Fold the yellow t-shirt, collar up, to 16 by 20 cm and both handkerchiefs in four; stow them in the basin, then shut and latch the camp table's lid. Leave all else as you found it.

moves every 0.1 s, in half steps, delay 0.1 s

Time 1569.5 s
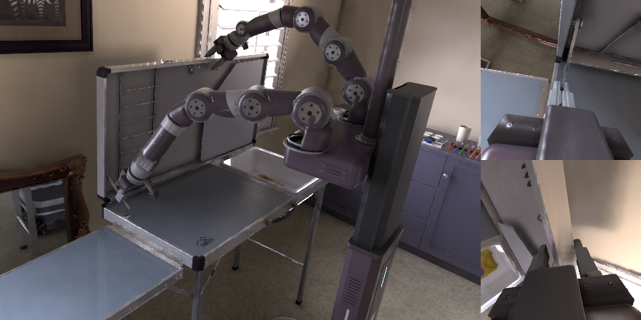C522 R477576709441569542443428540048e566518647 L416684589454583533558499582005e484581556

R513500494 L504494499
R513500494 L504494499
R513500494500500500500 L504494499502498503500
R513500494 L504494499
R513500494
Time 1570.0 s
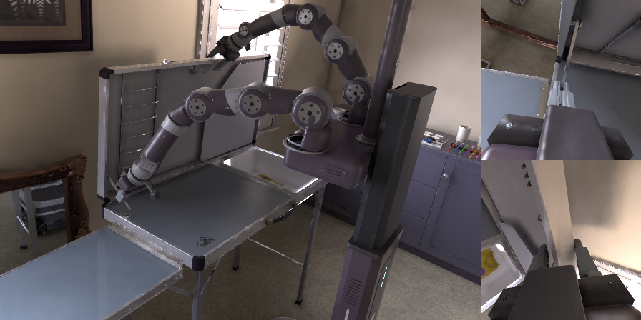C522 R479576707441568542444427539048e568515645 L417684588453581533558500582004e484581556

R513500494501500502500 L504496499501500502500
R513500494 L504496499
R513500494 L504496499503498501500
R513498494 L504496499
R513498494 L504496499501498502500
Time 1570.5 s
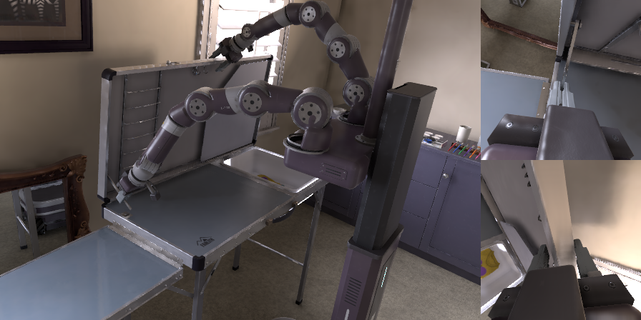C522 R482576705440568543444427539048e570513644 L417684588452581534558499582004e484581555

R509498496
hold
R503498501501500502500
R503498501
L504494502501500502500
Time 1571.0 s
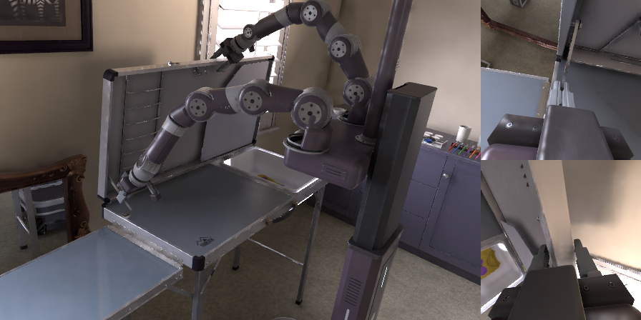C522 R482576705440567543445426539048e570513643 L417684588452581534558500582004e485581555

hold
hold
hold
R511498495 L506496501
R519500492 L507498500
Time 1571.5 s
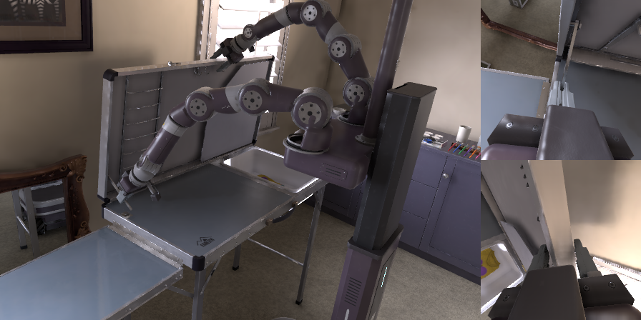C522 R483576704440567543445426539048e571512643 L417684588451580534558500582004e485580555

R525500487499500503500 L510498500504498502500
R529502485501500504500 L512500499505500504500
R530502484 L512498499
R532504483501500502500 L512498499502498503500
R529502485502500503500 L510498500502498503500
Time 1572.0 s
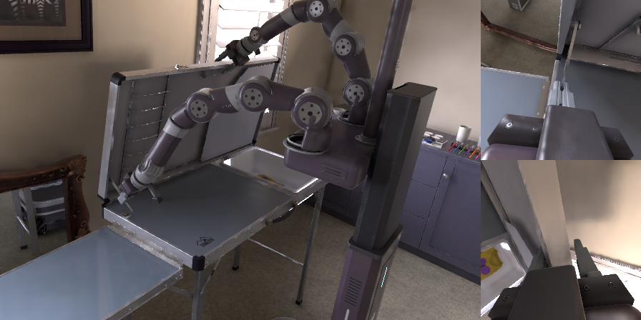C522 R490578700438565544447424538048e576508640 L419684586449578536558500582004e486581554

R529502485 L511498502503500505500
R530504484501500502500 L513496501
R530504484502500503500 L513498501504500502500
R530504484 L513498501505500504500
R529504485501500504500 L511498502505500504500
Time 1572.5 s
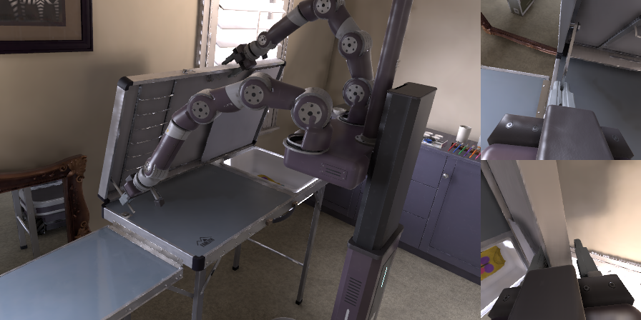C522 R497580695437563545448422536049e580505636 L420684585446575538558500582004e487582553

R529504485 L511498502502500503500
R529506485502500503500 L513500501503500505500
R530506487 L513498501505500504500
R529506485501500502500 L513500501504500502500
R527506486501500504500 L511500502502498503500
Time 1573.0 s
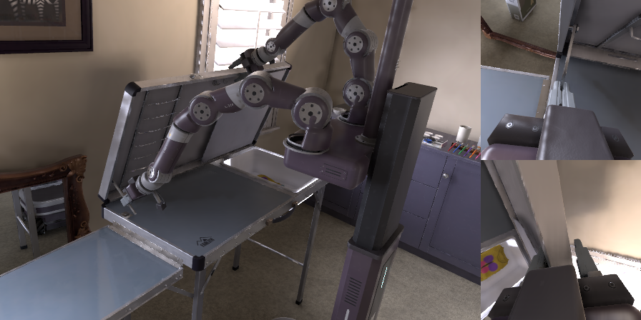C522 R504582690436561546450421535048e584503633 L421685584444572541558500581004e488582552

R525506487502500503500 L511500502502498503500
R518502495 L512498504504500502500
R507498500 L512498504
hold
hold
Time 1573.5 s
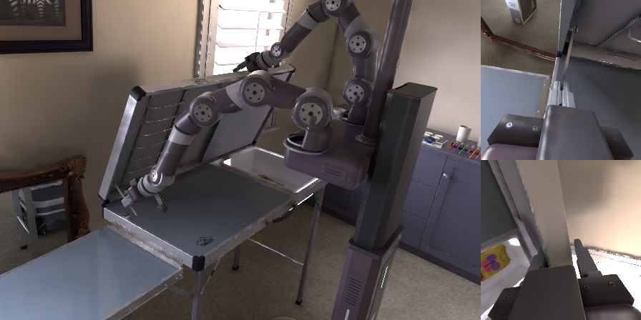C522 R507584688435560547451420534049e586502632 L422685584441570541558500582004e488583551

L506504505
L503508508
L501510509
L498510508500500500500
L498510508
L500508507
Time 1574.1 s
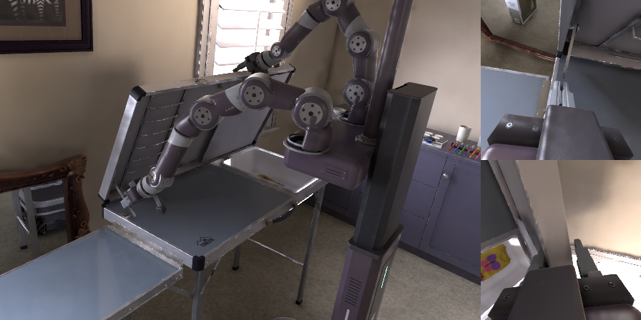C522 R507584688435560547451420534049e586502632 L421687585441569542558500581004e488587551

hold
hold
hold
L506498501502500499510
L506498501501498497524
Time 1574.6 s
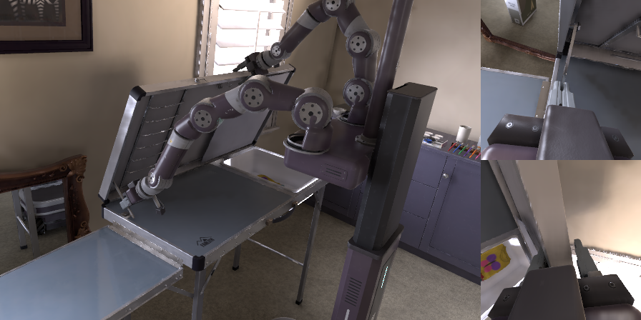C522 R507584688435560547451420534049e586502632 L420688585441569542558500581014e488587551

L504498499
L502496499
hold
hold
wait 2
L513484491501500502503
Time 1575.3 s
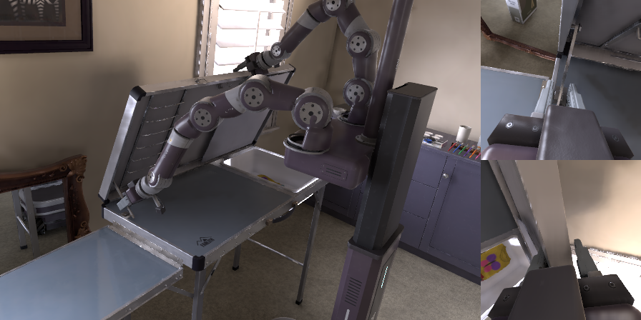C522 R507584688435560547451420534049e586502632 L420687585442570541557499582028e488587552

L523468484501502504504
L535458476503502508500
L544456472505502507500
L555460474505500507500
L564464480506500508500
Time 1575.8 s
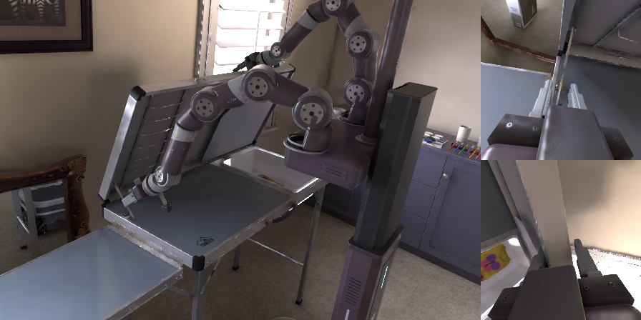C522 R507584688435560547451420534049e586502632 L428678579439566543558500582032e489574548

L569470487506502508500
L575474492506502508500
L578478497506500508500
L580480500506500508500
L579486502506500508500
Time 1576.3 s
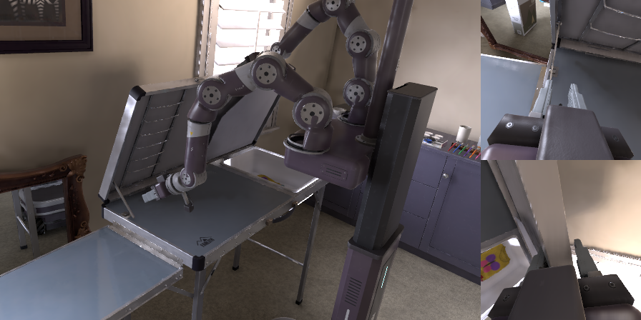C522 R507584688435559547451420534049e586502632 L448671576434559546558500582032e494568547

L577490503505502507500
R503496501 L576492504505502507500
L577492506506500508500
L576494508506500508500
L577494513505502507500
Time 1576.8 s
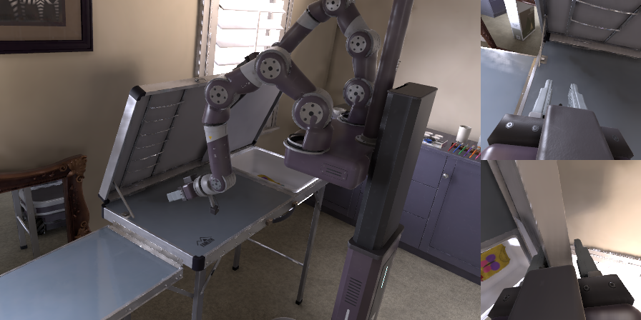C522 R507584688435559547451420534049e586502632 L468669577431553549558500582032e499570551

L579496516505502507500
L577496517505500507500
L566498515505500507500
L550498512503500505500
L528498505
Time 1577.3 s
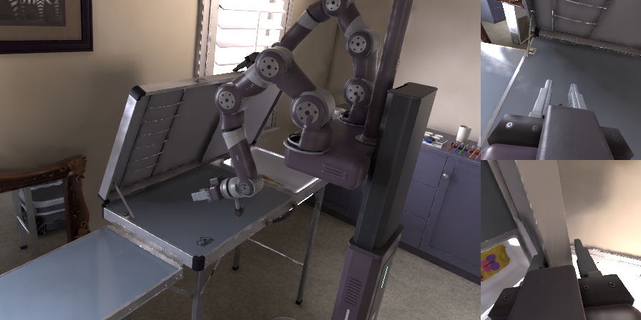C522 R507584688435559547451420534049e586502632 L487668580428548551558500582032e508576562

hold
hold
hold
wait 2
L503500501
hold
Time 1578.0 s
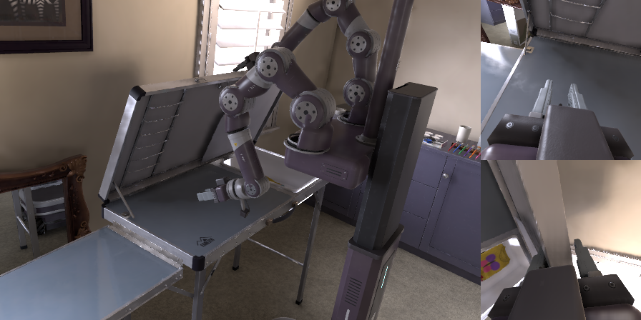C522 R507584688435559547451420534049e586502632 L489668580428547551558500582032e509576562

L502500499
hold
hold
hold
R500496500
R498496501 B498500500
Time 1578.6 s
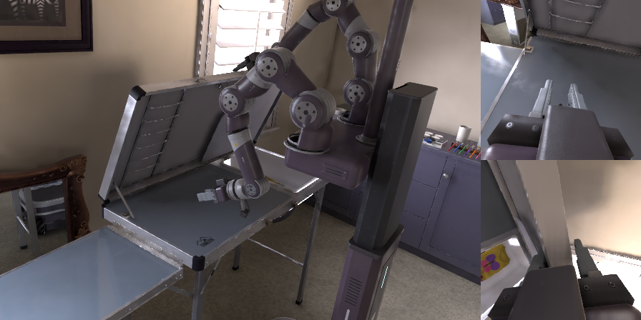C522 R507584689435559547451420534049e586502632 L489668580428547551558500582032e509577562

R497496502 B497500500
R498498504 B496500500
R495496506 B495500500
R491496508 B493500500
R490496510 B492500500
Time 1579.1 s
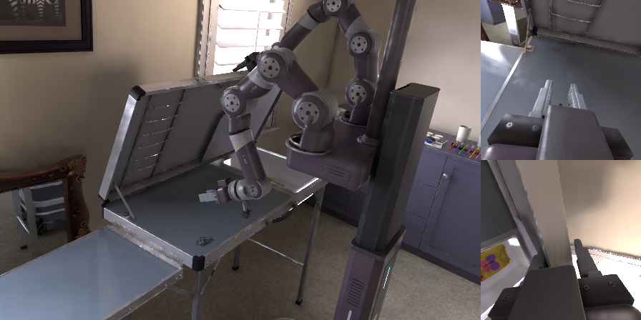C522 R507583689435560547451420534049e586503632 L491668579428547551558500582032e511577561

R490498510 B491500500
R488498511 B491500500
R486498512 B490500500
R485496513 B488500500
R483496514 B487500500
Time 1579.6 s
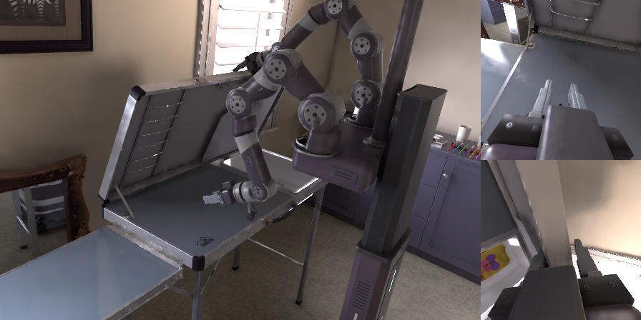C522 R507584689435560547451420534048e588505631 L495668576428547551558500582032e515577558

R483496514 B487500500
R481496515 B486500500
R478496518 B485500500
R480496516 B485500500
R478496518 B485500500
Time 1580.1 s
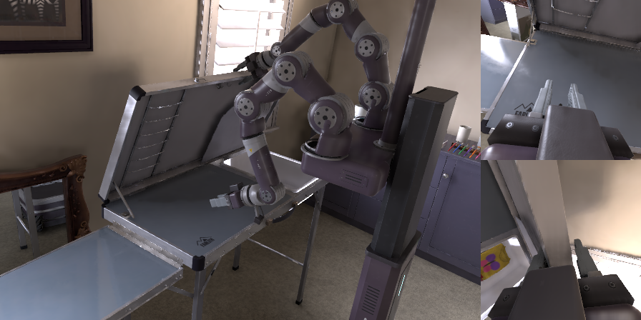C522 R507584689435560547451420534049e590508630 L502668571428547551558500582032e522577553

R476496519 B484500500
R475496517 B483500500
R477496516 B483500500
R478496518 B483500500
R475496520 B483500500
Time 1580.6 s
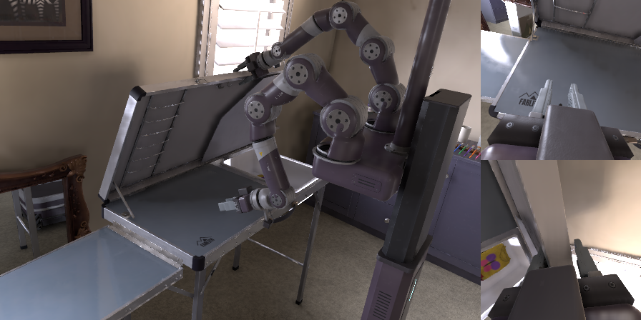C522 R507584689435560547451420534049e593512628 L509668566428547551558500582032e529577548

R476496519 B483500500
R476496519 B483500499
R476496519 B483500499
R476496519 B484500500
R480496516 B484500500
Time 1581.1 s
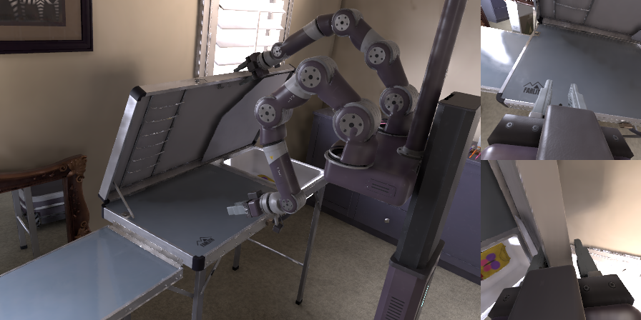C522 R508584689435560547451420534049e595518626 L516668561428547551558500581032e536577543

R478496518 B484500500
R477496516 B485500500
R479496515 B486500500
R480496514 B486500500
R483496514 B486500500
